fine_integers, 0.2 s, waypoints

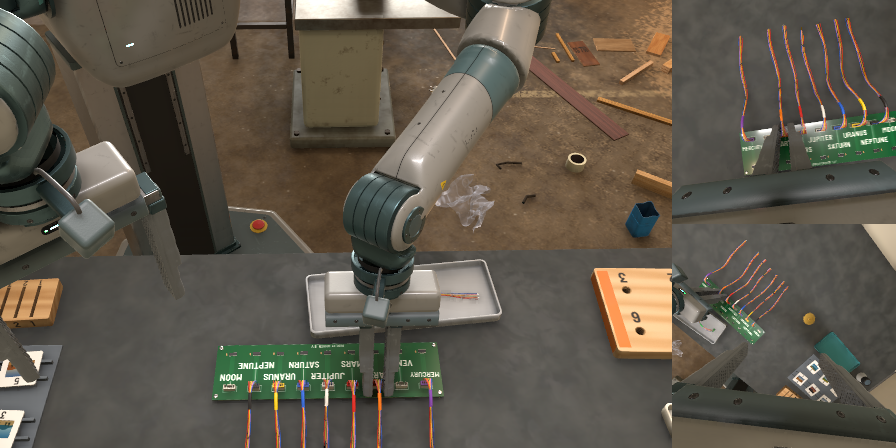R 581 -297 294, 0 0 -100, 0 -100 0, 128. L 679 -45 28, 21 -16 -97, -60 -80 0, 14. Camera 956 -318 781, -52 39 -75, 61 80 -1
58146,-29731,29377,-31399,14,13,12800,67898,-4531,2831,28819,-9510,3843,1440

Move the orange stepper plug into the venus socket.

58279,-29740,29313,-31410,13,16,12800,67929,-4563,2711,28828,-9514,3846,740
